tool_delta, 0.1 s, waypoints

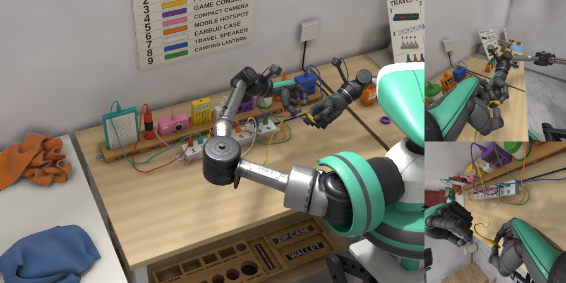R 311 1165 1368, -51 1 -86, -57 75 34, 0, tips 17 36 105, 19 56 107, 7 45 63, -10 42 56, -22 42 51. L 280 1116 1370, 63 68 -37, -51 1 -86, 12, tips 17 -28 106, 18 -66 108, 6 -43 75, -10 -40 67, -21 -39 60. Base. Camera 1324, 0 67 74, 100 -1 0

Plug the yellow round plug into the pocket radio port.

R500500500500500500501t501508496i502491495m500500500r500500500l501499501 L501491506t500500500i500500500m500500499r500500500l500500500 B500500500
